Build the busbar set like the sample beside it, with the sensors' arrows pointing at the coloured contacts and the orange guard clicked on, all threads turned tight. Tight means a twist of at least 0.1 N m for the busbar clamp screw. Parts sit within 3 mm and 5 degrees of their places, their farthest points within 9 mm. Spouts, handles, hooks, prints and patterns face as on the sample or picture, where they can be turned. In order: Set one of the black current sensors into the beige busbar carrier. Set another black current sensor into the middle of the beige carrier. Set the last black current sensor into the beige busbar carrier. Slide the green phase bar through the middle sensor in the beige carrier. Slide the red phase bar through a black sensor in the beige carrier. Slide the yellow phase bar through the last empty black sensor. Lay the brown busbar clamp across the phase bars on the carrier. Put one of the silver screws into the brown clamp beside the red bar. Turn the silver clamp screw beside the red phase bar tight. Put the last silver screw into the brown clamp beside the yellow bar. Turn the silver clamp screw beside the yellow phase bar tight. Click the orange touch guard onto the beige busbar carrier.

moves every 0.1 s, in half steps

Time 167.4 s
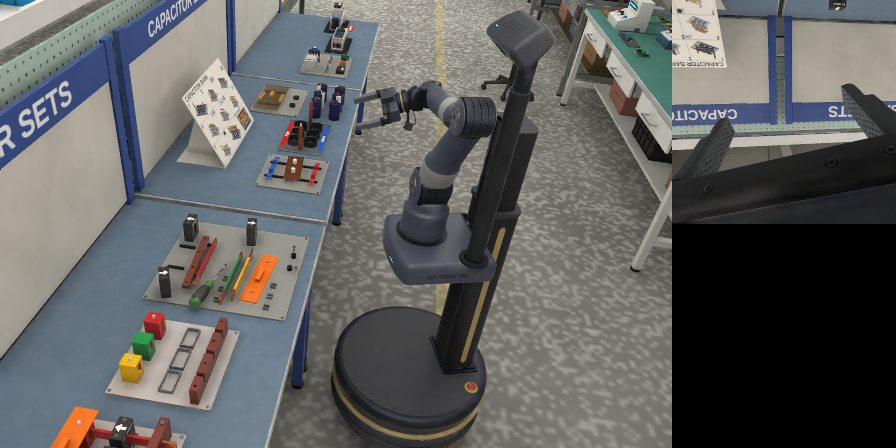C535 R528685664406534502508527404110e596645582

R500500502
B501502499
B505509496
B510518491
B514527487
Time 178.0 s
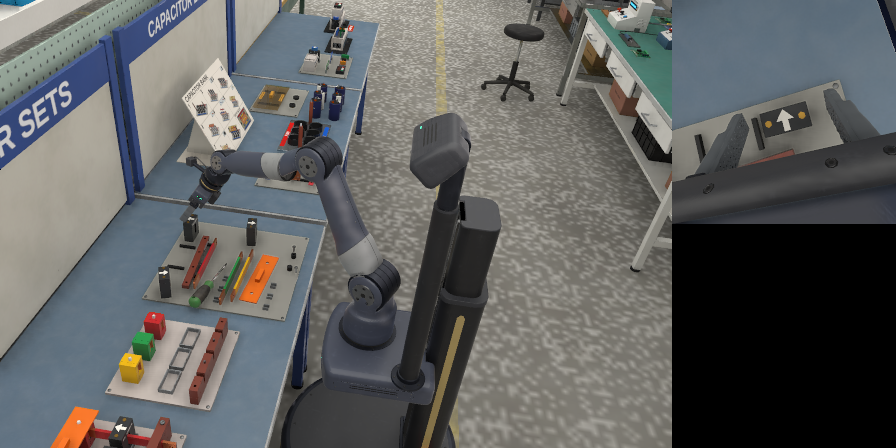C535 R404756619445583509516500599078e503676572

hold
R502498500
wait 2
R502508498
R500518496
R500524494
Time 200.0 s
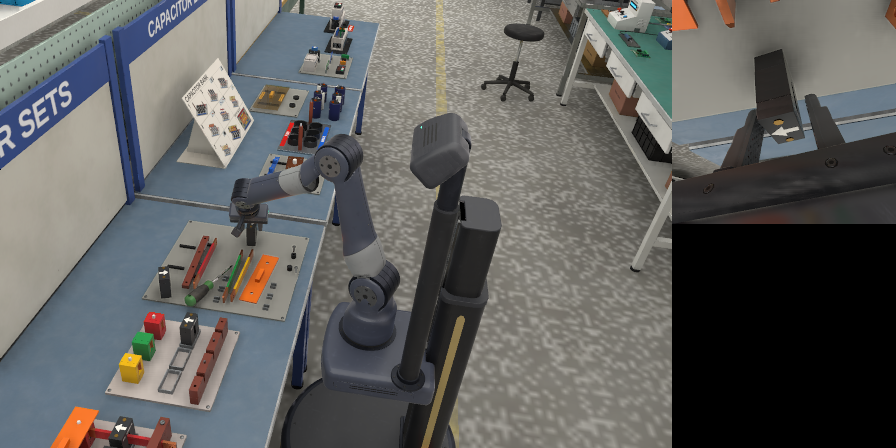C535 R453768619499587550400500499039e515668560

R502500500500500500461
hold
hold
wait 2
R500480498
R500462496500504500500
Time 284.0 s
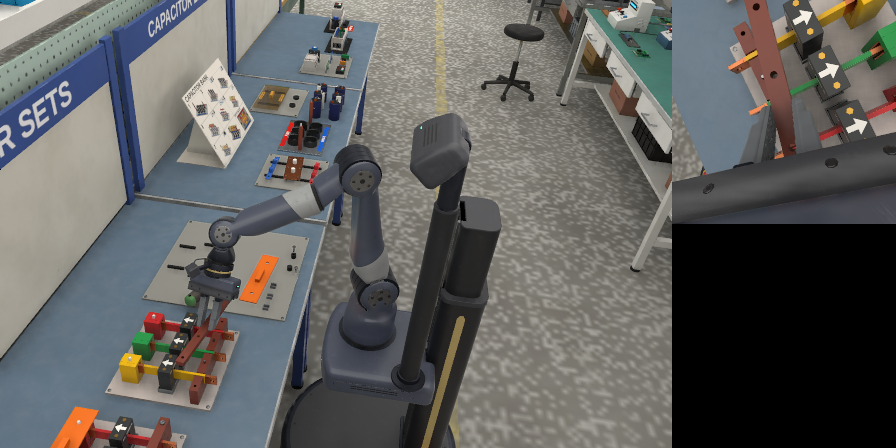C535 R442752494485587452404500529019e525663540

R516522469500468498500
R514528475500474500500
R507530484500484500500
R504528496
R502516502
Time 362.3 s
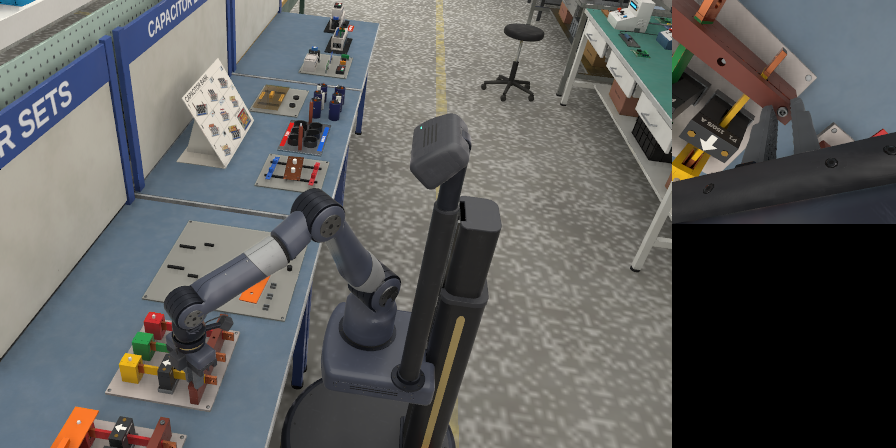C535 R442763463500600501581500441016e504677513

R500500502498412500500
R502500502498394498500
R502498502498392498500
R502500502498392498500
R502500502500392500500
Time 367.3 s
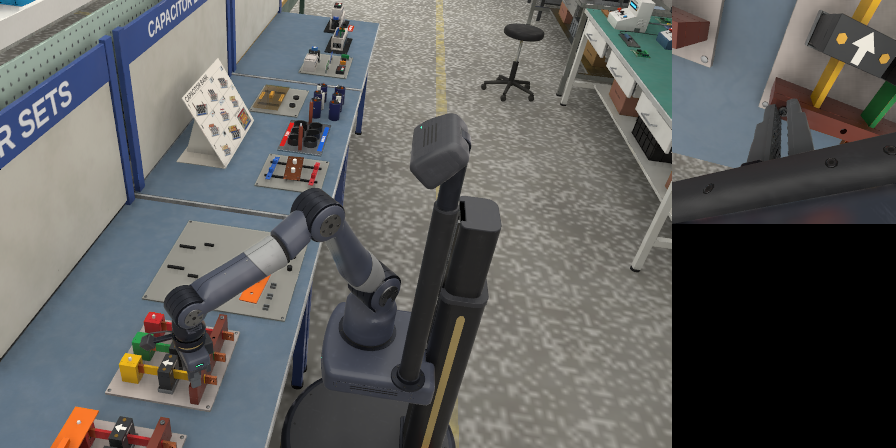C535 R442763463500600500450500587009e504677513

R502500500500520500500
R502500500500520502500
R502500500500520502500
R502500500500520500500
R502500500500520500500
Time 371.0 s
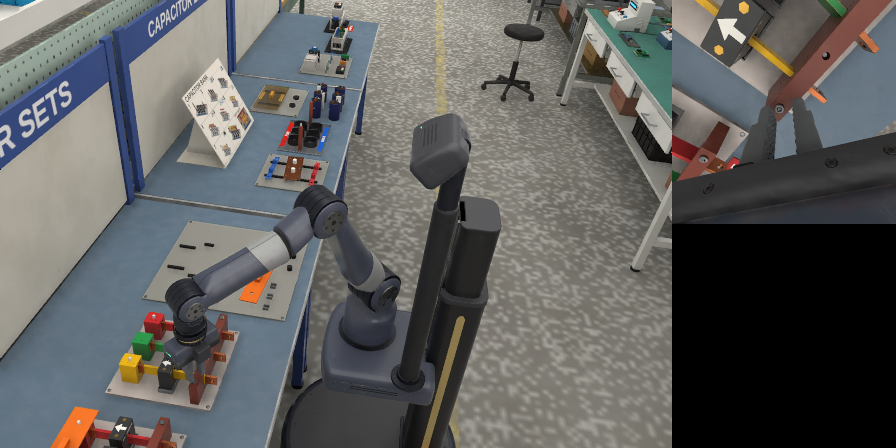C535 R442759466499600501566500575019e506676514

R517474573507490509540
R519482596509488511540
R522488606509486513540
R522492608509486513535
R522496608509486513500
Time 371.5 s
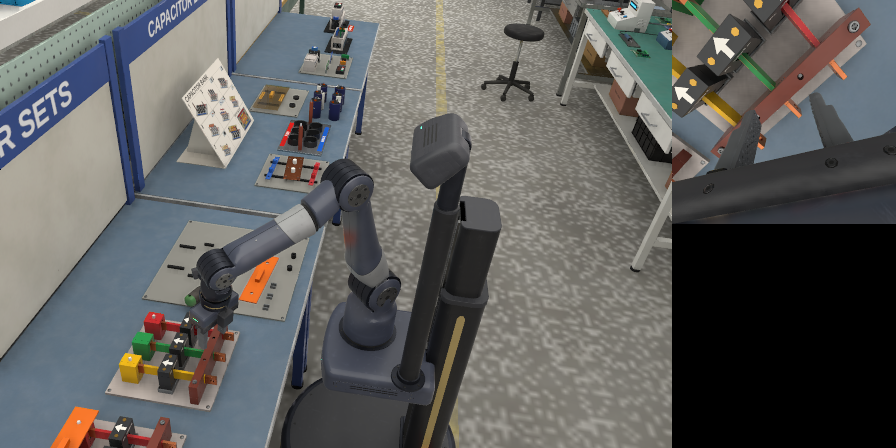C535 R447755493487599508557500582056e519666528

R522498610509486513500
R524498610509486515500
R522500608509486515500
R522502608509484515500
R522502606509484515500
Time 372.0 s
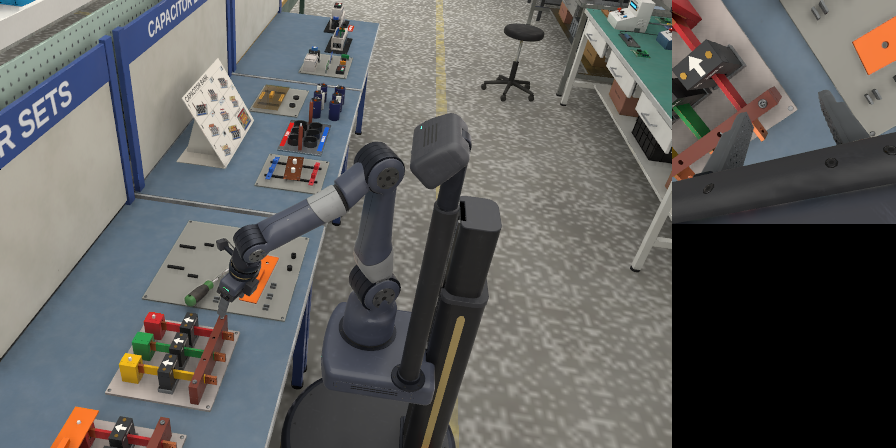C535 R453756522472595513544501590068e537661541

R522502608509486515500
R522504606507488515500
R520506606505486514500
R521506604505486514500
R521510604507486515500
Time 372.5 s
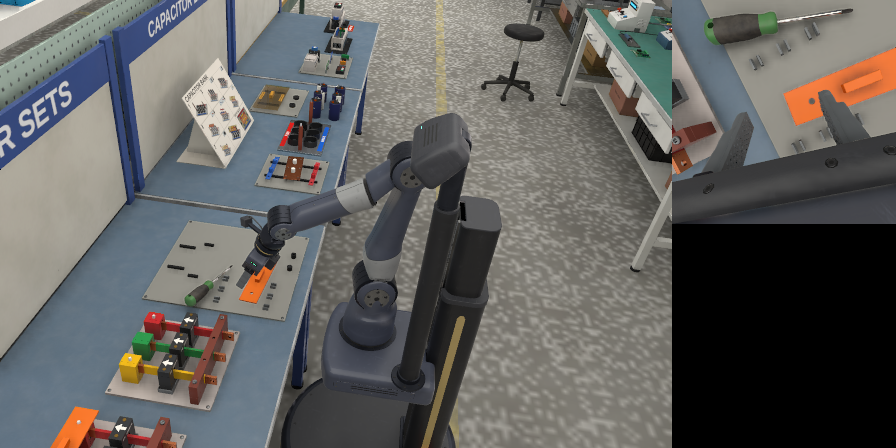C535 R459757551457589513531501595068e555662545

R521516600505486514500
R519522596503488514500
R514530581503490514500
R511538563503492510500
R507538539
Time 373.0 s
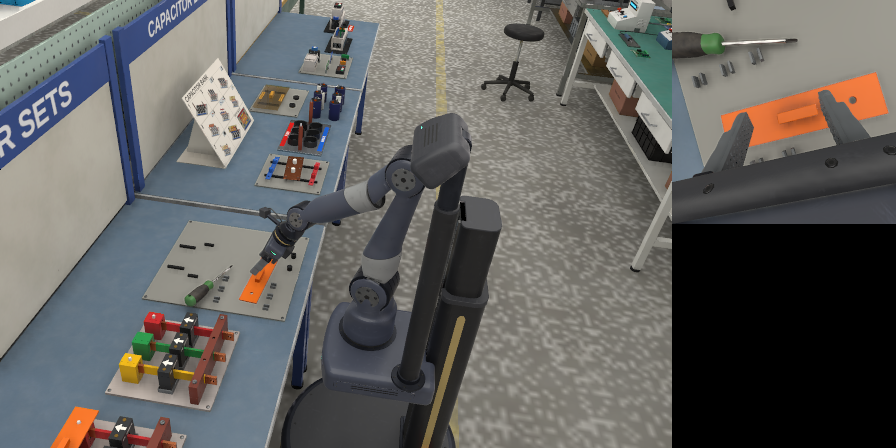C535 R463765573446583512522501598068e555662541

R503534516502498502500
R500520504
hold
hold
hold
hold
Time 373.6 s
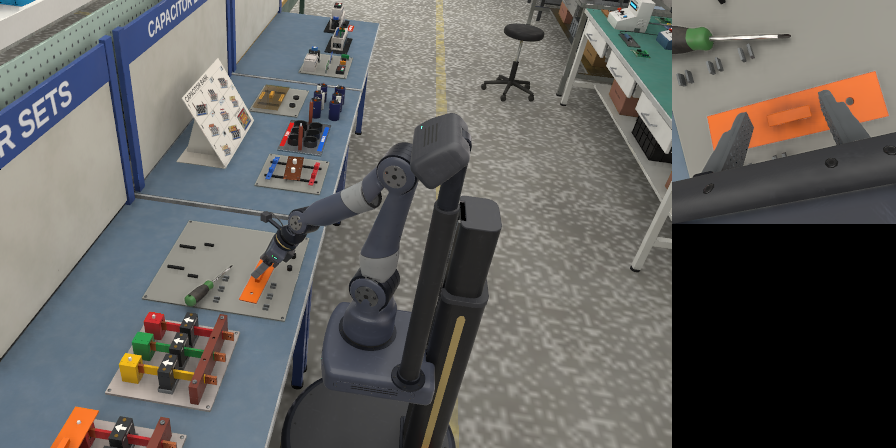C535 R463769574445583512521500598068e550661542

R498500500
hold
R498500500
hold
R500500500
hold
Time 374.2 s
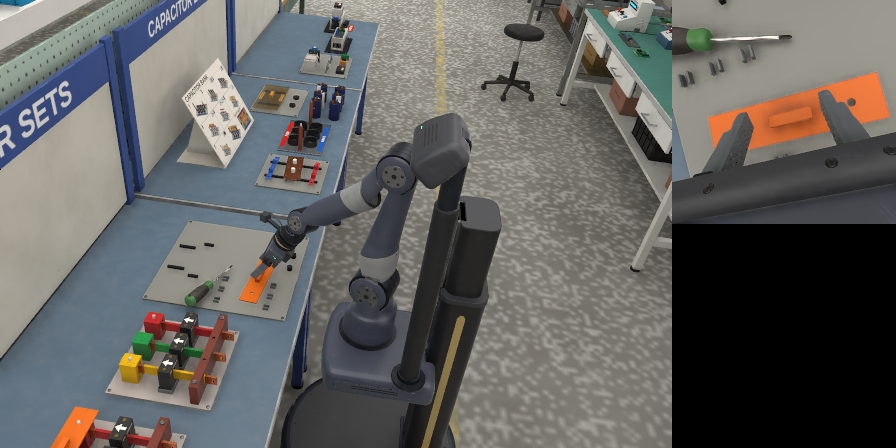C535 R463769574445583512521500598068e550661543

R500506500
R502514500
R502522500498502502500
R502526502
R502524502
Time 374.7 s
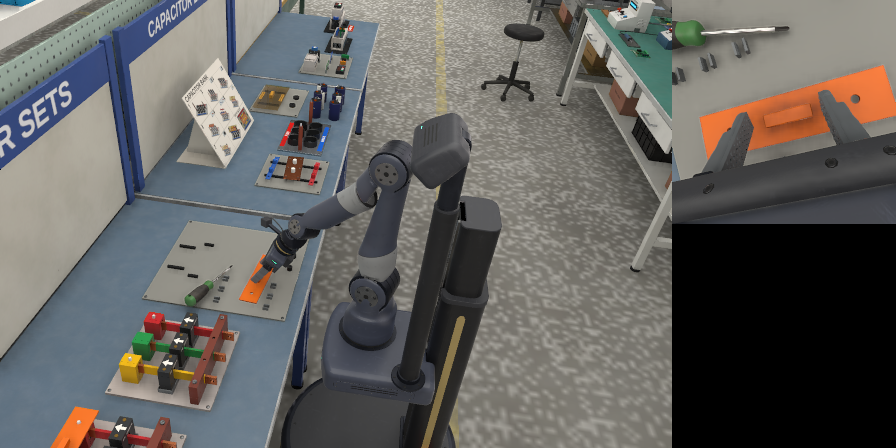C535 R463774574445583512522501598068e546661544

R502520502
R500512500
hold
hold
R500500502500500500460
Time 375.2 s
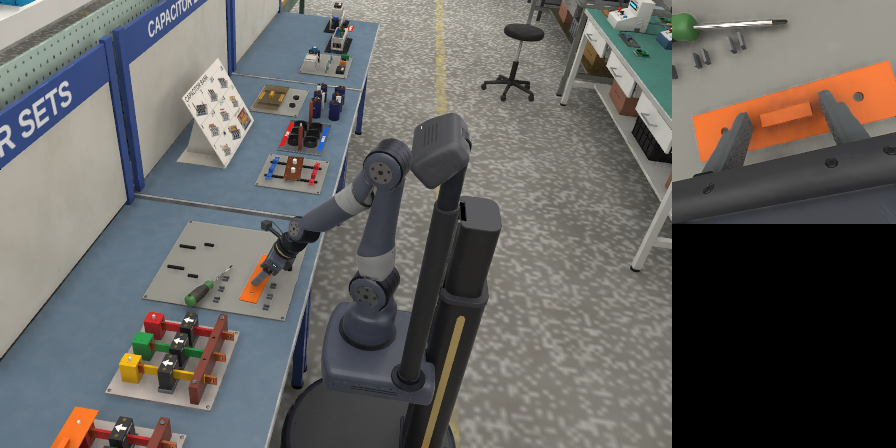C535 R463776574445583512522501598068e543661546

R500500502500500500460
R500500500500500500460
R500500500500500500460
R500500500500500500460
R500500500500500500490
R500500500500500500490
R500500502500500500490
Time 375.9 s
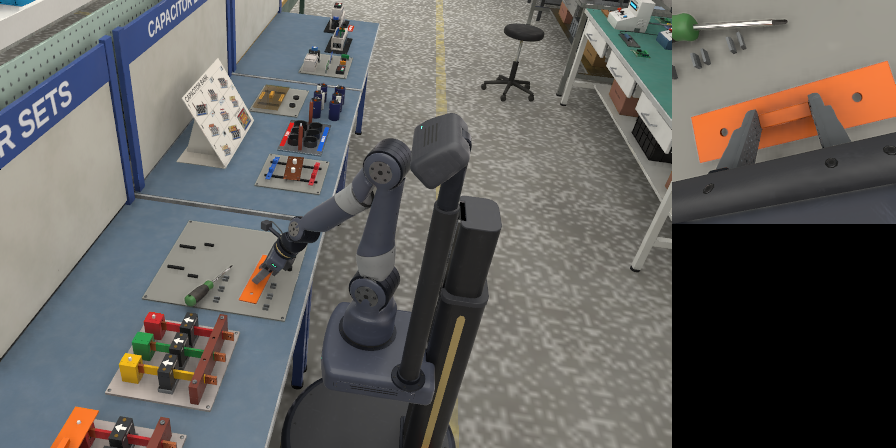C535 R463776574445583512522501598049e543661546

hold
hold
hold
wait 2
R500482498
R498462498
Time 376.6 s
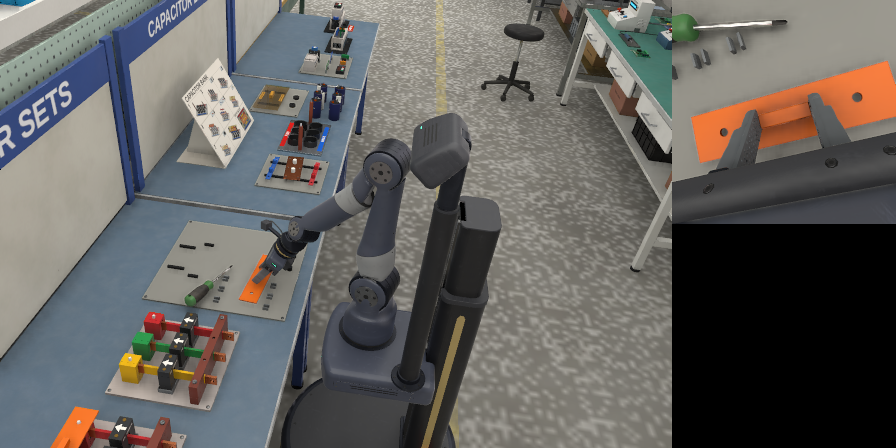C535 R463775574445583512522501598049e544661545

R493442491
R483432481
R469432462
R454440445502498500500
R445454432
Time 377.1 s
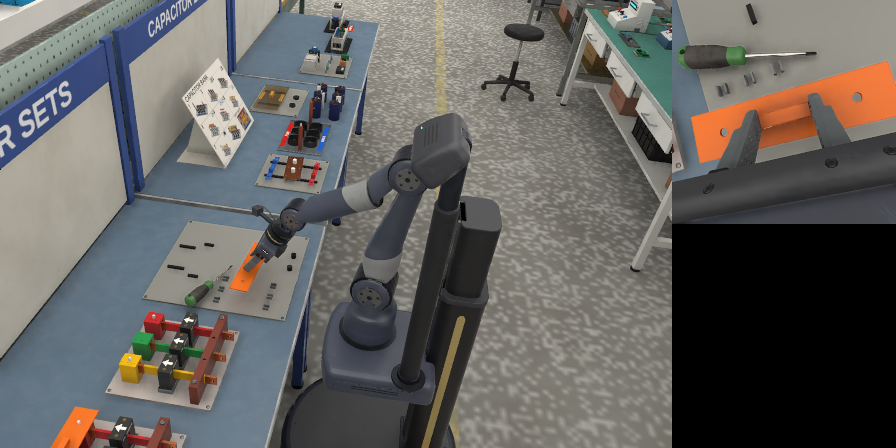C535 R457758565445583512521500598049e556662542

R441466426500498500500
R438476421498496500500
R438484421
R436490419500498502500
R436492419500496500500
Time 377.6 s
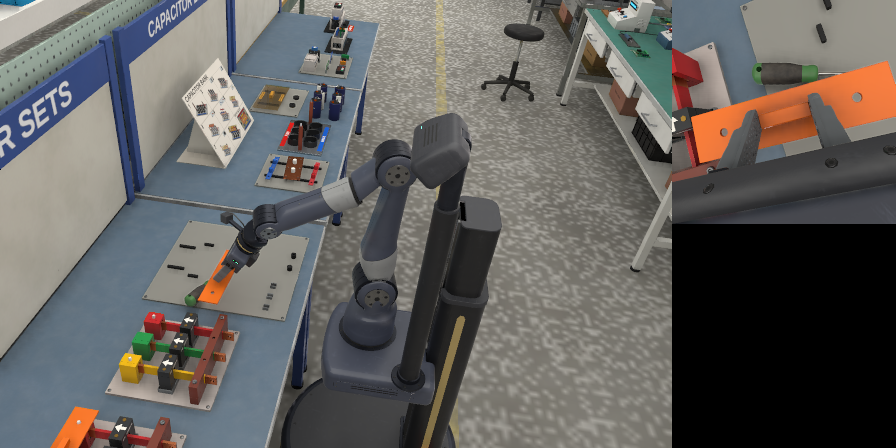C535 R440752543445583511519500598049e545661545

R438494421
R438496419
R438498419500496502500
R438500421
R438500419
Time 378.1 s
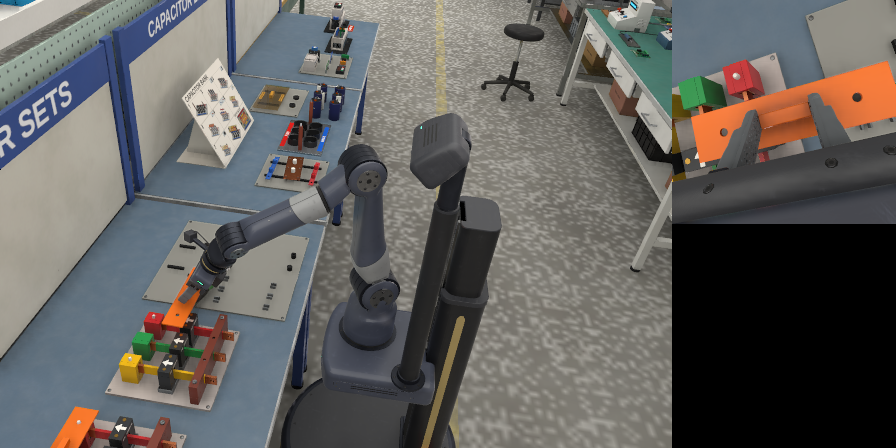C535 R422751521445583509516500599049e526663539

R440500421500496500500
R438502419
R438504421498496502500
R447506432
R458510445
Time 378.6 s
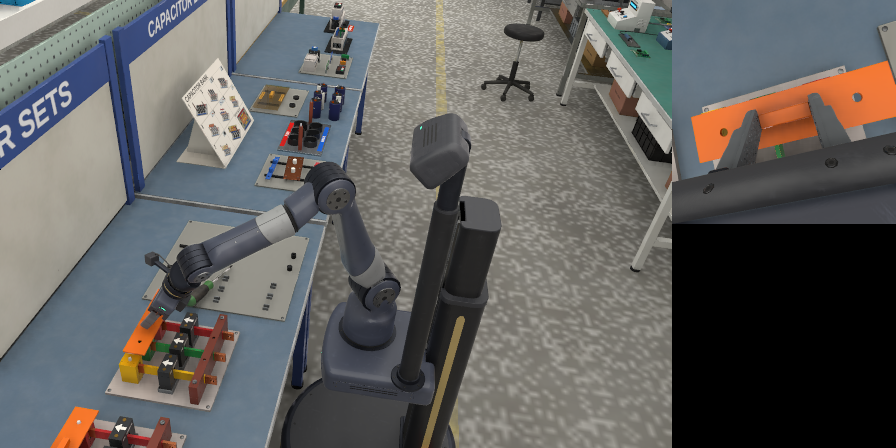C535 R406752499445583508514500599049e509670528

R474516466500498500500
R489520485
R498512498
hold
hold
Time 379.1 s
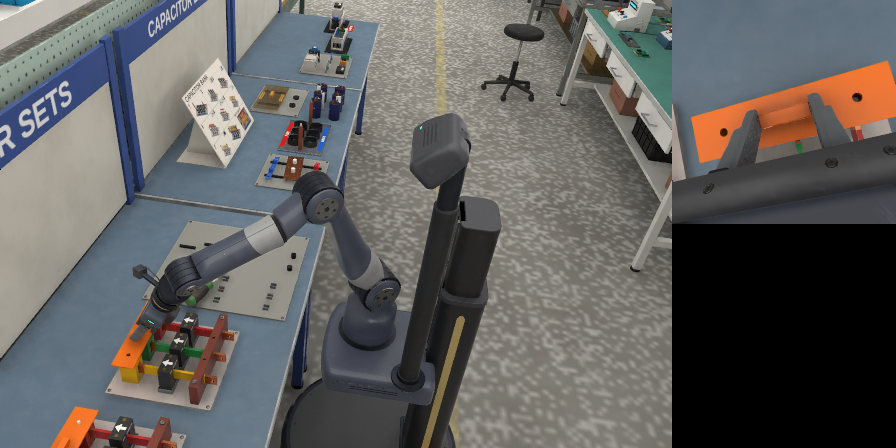C535 R402756494445583507513500599049e504674525

hold
hold
R504498504
R504496504
R504496504
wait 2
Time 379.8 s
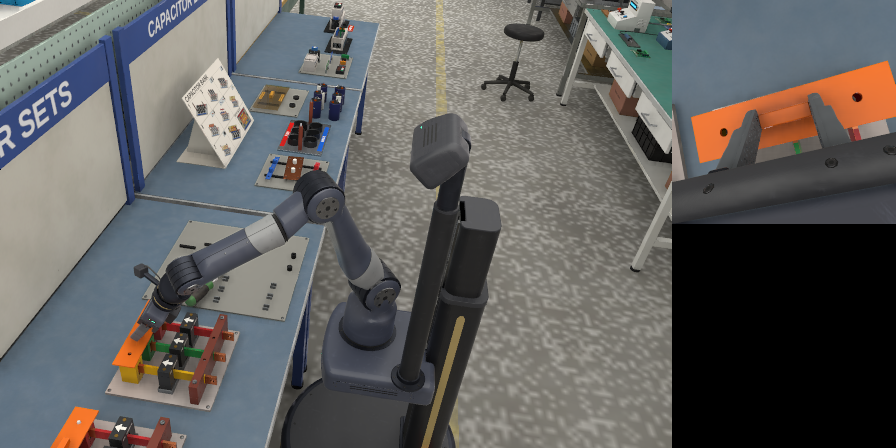C535 R403756495445583507513500599049e504673525

hold
R500502500498502500500
R500506500
R500508500
R500508500
R502508500
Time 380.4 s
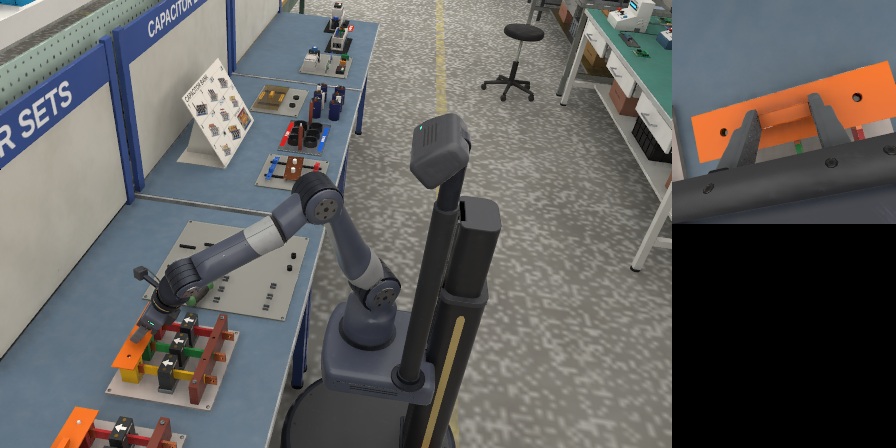C535 R402758494445583507514501599049e503674524

R502508502
R502508502
R502510502
R500512502
hold
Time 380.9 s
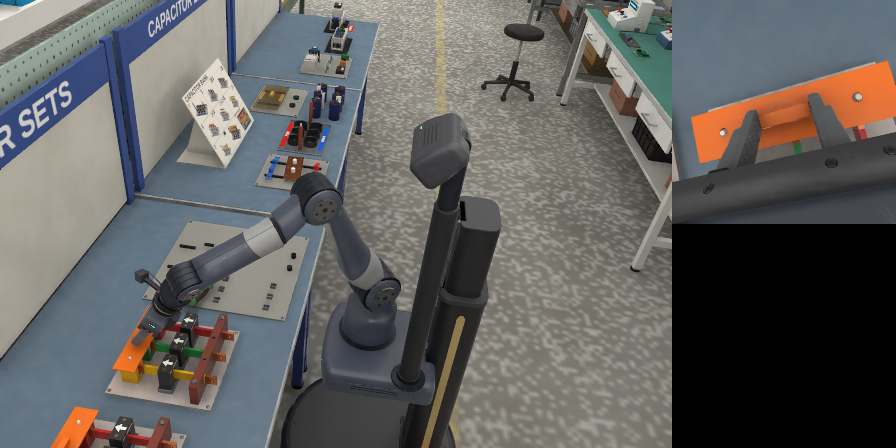C535 R402760494444583507514501599049e503674524

hold
R500506500
R500510500
R500512500
R500514500
R500518502
R500520502500500498500
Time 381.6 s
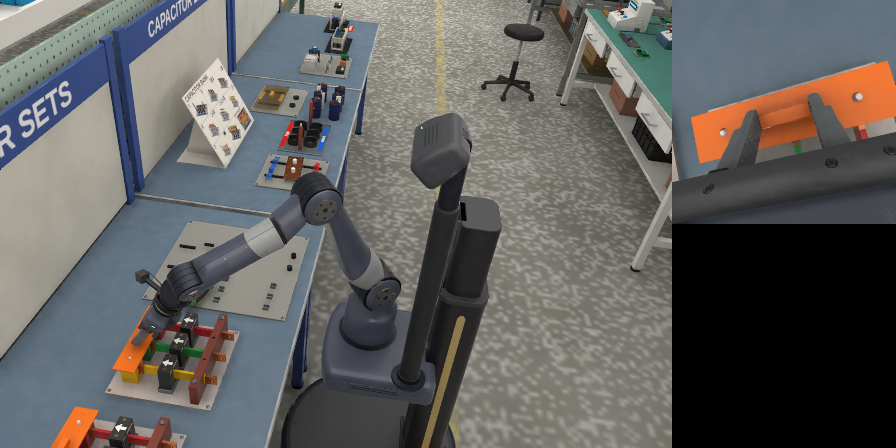C535 R402760494444583507514502599049e503674524

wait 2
R500512500
R500506500
R500500500
R500494500
R500492500
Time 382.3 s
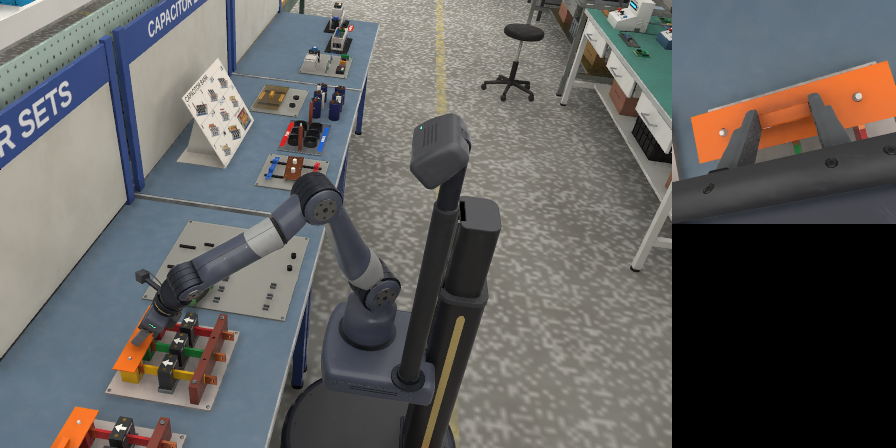C535 R402760494444583506514502599049e503674524

hold
hold
R502498502500500500500
hold
hold
hold
R502498502500500500513
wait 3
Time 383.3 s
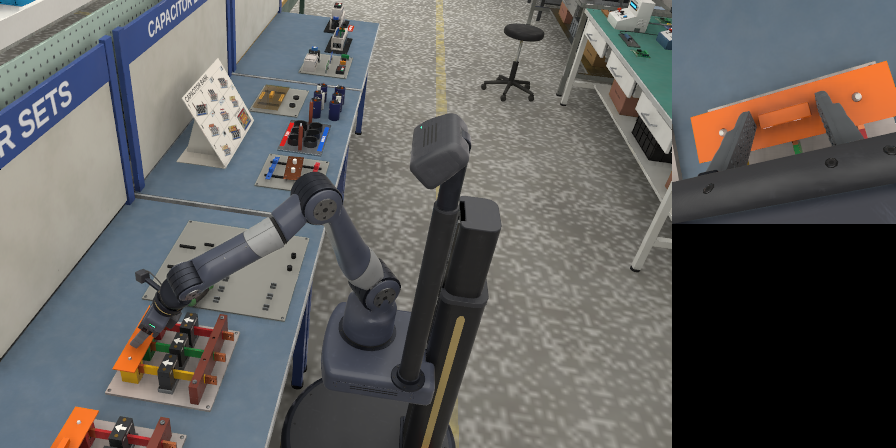C535 R402760495444583506514502599062e503674524

hold
hold
R500480500
R500458500
R506438502500500500497
R514428505
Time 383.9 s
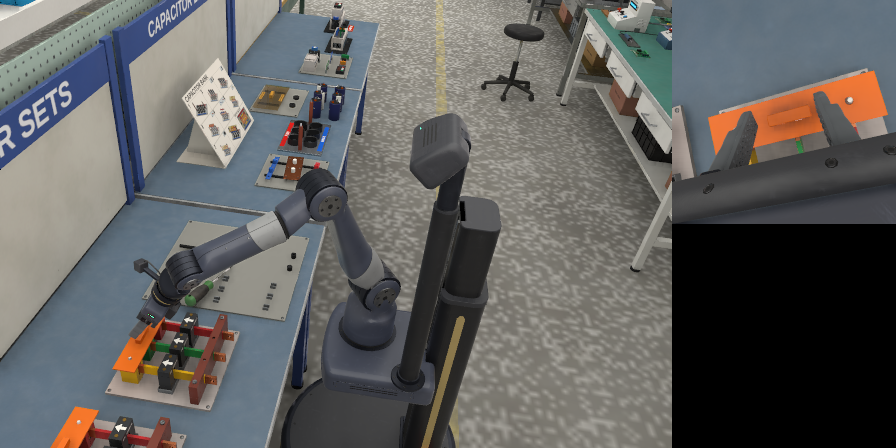C535 R403750495444583506514502599059e506672526

R533426510
R555426518
R574436525
R586448528
R592460531
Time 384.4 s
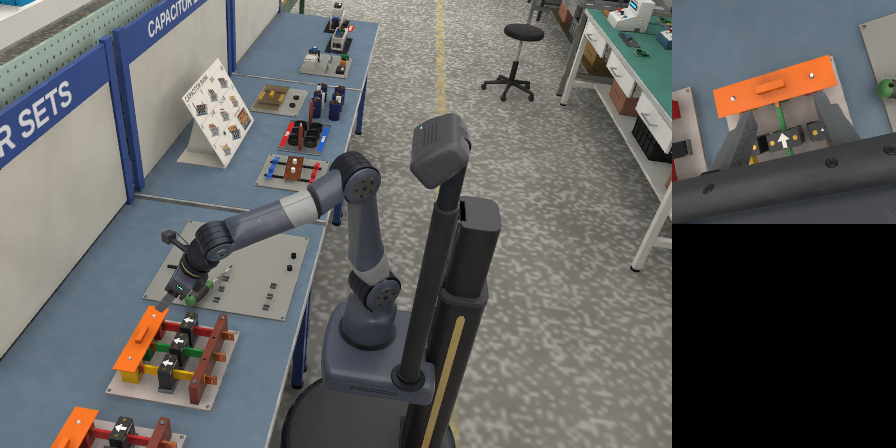C535 R421734500444583506514502599059e523664534

R592468531
R574480525
R553488518
R527494510
hold
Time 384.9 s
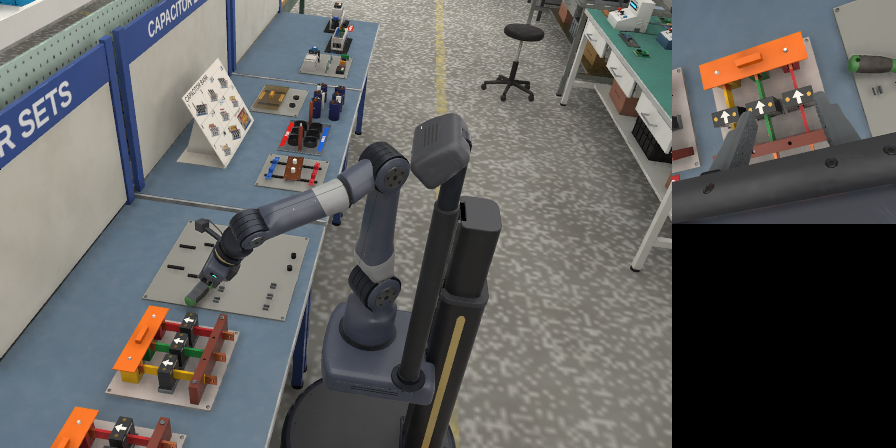C535 R436729505444583506514502599059e540661542

hold
hold
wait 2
R500500500
hold
hold
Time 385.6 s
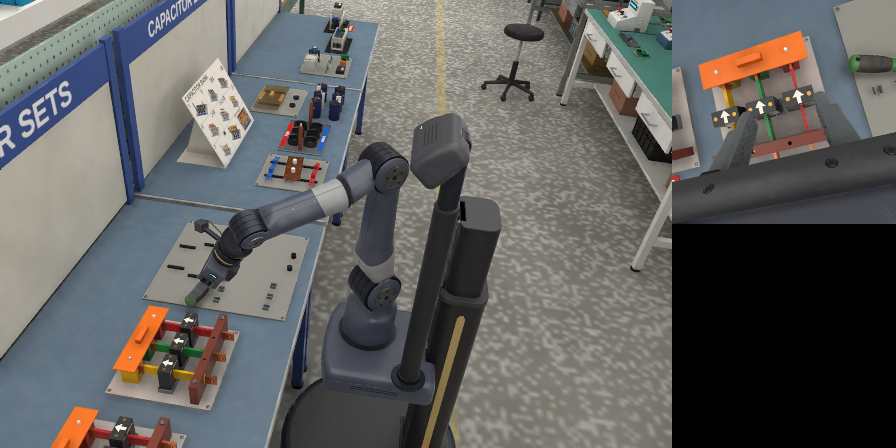C535 R436730505445583506514502599059e540661541

hold
hold
hold
hold
hold
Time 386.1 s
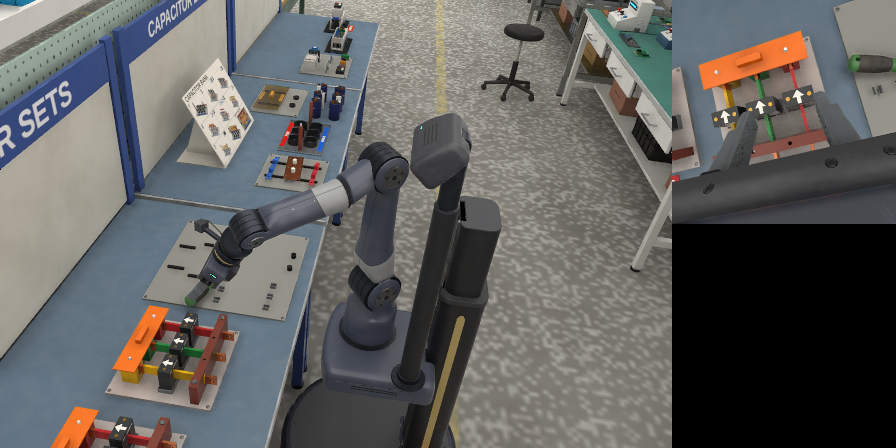C535 R436730505445583506514502599059e540661541

hold
hold
hold
hold
hold
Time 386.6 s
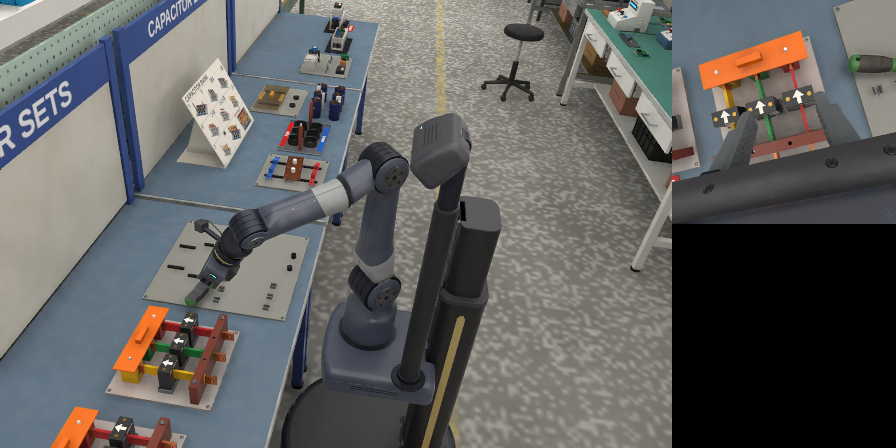C535 R436730505445583506514502599059e540661541

done
